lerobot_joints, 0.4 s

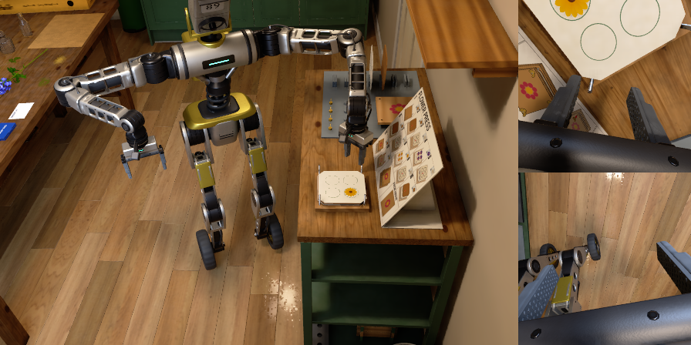R joints 92 89 -99 131 -95 85 -137, 299 -340 124, 0 0 -100, 0 -100 0, 110. L joints 101 53 -115 81 99 -75 -43, 505 347 112, 1 0 -100, -93 -37 -1, 52. Torso joints 460. Base. Camera 1692 -298 1253, -72 18 -67, 31 95 -8
{"right_j1.pos": 91.9, "right_j2.pos": 89.0, "right_j3.pos": -99.1, "right_j4.pos": 131.3, "right_j5.pos": -94.7, "right_j6.pos": 84.5, "right_j7.pos": -137.4, "right_grip.pos": 100, "left_j1.pos": 100.6, "left_j2.pos": 52.8, "left_j3.pos": -114.8, "left_j4.pos": 80.8, "left_j5.pos": 99.0, "left_j6.pos": -74.6, "left_j7.pos": -42.8, "left_grip.pos": 48, "t1.pos": 460.4, "forward.pos": 0.0, "left.pos": 0.0, "turn_left.pos": 0.0}

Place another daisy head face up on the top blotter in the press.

{"right_j1.pos": 92.1, "right_j2.pos": 89.0, "right_j3.pos": -98.9, "right_j4.pos": 131.4, "right_j5.pos": -94.4, "right_j6.pos": 84.9, "right_j7.pos": -137.4, "right_grip.pos": 100, "left_j1.pos": 107.1, "left_j2.pos": 73.4, "left_j3.pos": -118.3, "left_j4.pos": 99.5, "left_j5.pos": 93.1, "left_j6.pos": -77.4, "left_j7.pos": -44.2, "left_grip.pos": 48, "t1.pos": 458.3, "forward.pos": 0.0, "left.pos": 0.0, "turn_left.pos": 0.0}
